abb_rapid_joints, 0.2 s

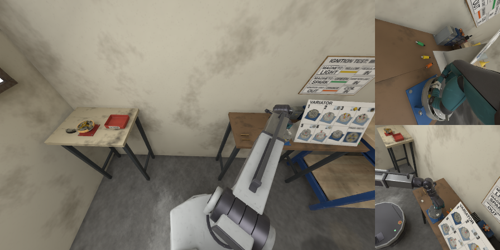R joints 46 89 156 -26 -63 28, 493 -564 64, -21 -2 -98, 30 -95 -5, 2, tips 18 31 104, 19 63 105, 6 34 76, -8 30 70, -18 31 62. Torso joints 643. Base. Camera 31 158 760, 65 -9 -75, -14 -99 0
MoveAbsJ [46.3,88.7,155.8,-26.3,-63.2,28.4], vmax, fine, tool0;
g_MoveTo 2.1;
Set_thumb [17.7,31.4,104.2];
Set_index [18.6,63.3,105.0];
Set_middle [6.5,33.8,76.5];
Set_ring [-8.2,29.7,69.9];
Set_little [-18.1,30.7,62.3];
Set_torso [642.9];
Set_base [0.0,0.0,0.0];

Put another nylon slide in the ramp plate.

g_MoveTo 3.8;
Set_thumb [17.7,30.1,104.1];
Set_index [18.6,64.3,105.0];
Set_middle [6.4,33.8,76.3];
Set_ring [-8.1,29.7,68.5];
Set_little [-17.1,30.7,62.3];
